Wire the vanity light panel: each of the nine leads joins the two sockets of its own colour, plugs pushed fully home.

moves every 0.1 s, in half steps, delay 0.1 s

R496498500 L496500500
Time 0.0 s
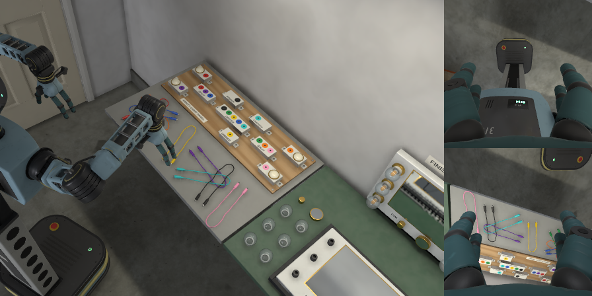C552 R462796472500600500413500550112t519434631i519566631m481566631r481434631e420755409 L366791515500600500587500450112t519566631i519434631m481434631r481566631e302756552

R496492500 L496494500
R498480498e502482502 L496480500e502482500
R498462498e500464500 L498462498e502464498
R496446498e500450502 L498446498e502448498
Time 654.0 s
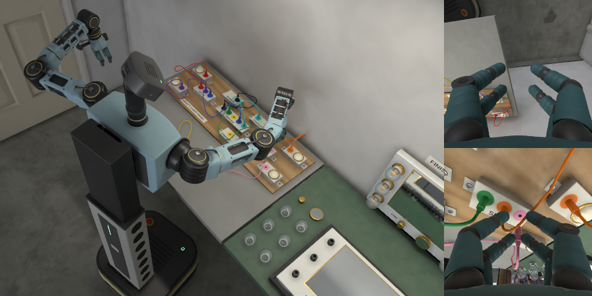C552 R581854540493596474596500472022t519481631i519519631m481511629r481489629e555796483 L387820618512599508446500584033t519525631i519475631m481475631r481524631e343788551

R504522498
R500518496
R498512492500500500500
R498508490
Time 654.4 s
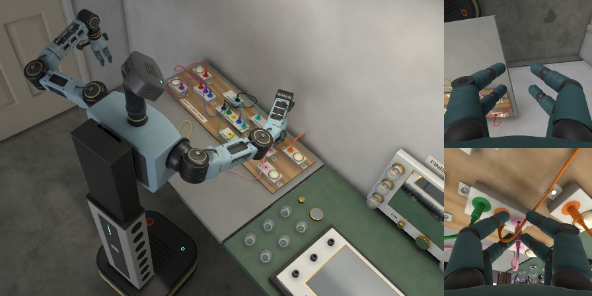C552 R582859540492596474596500472022t519481631i519519631m481511629r481489629e554797485 L387820618512599508446500584033t519525631i519475631m481475631r481524631e343788551

R498506490
R498506492
R500506494
R502508498
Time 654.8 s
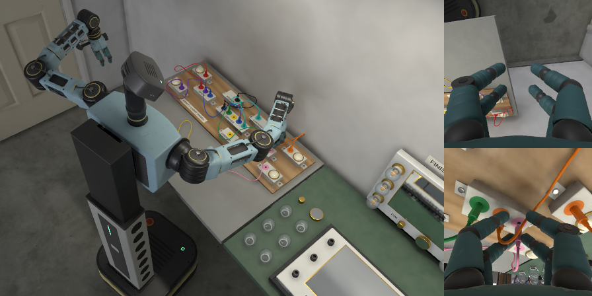C552 R581860539492596474596500472022t519481631i519518631m481511629r481489629e554798484 L387820618512599508446500584033t519525631i519475631m481475631r481524631e343788551

R502512498
R500514498
R500514496
R500510496
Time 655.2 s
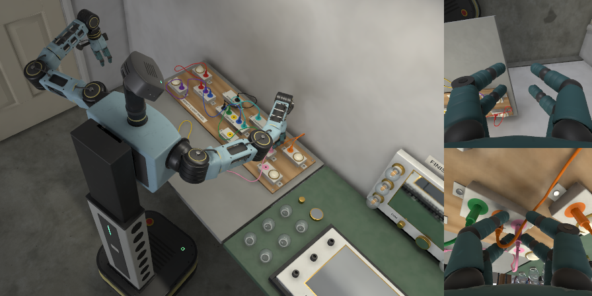C552 R581861539492596473596500472022t519481631i519518631m481511629r481489629e553798485 L387820618512599508446500584033t519525631i519475631m481475631r481524631e343788551

hold
hold
R504508498
R504508500
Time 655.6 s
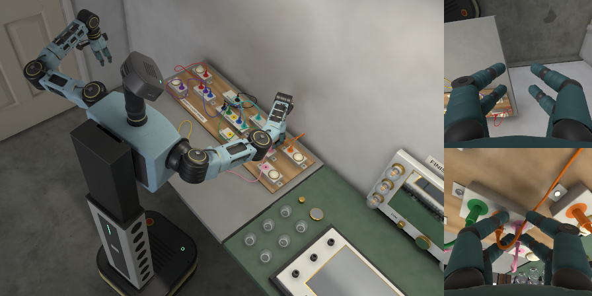C552 R581861539492596473596500472021t519481631i519518631m481511629r481489629e553799485 L387820618512599508446500584033t519525631i519475631m481475631r481524631e343788551

R506508500
hold
R504508498
hold
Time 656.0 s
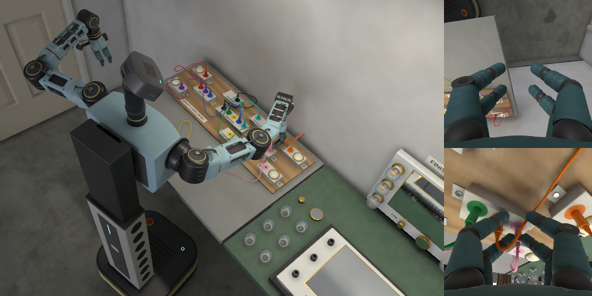C552 R582862539492596473596500472022t519481631i519518631m481511629r481489629e552798486 L387820618512599508446500584033t519525631i519475631m481475631r481524631e343788551

hold
hold
R500502496500500500500t500498500i500503500m500513503r500488502
R496498494i500504500m500515503r500486502
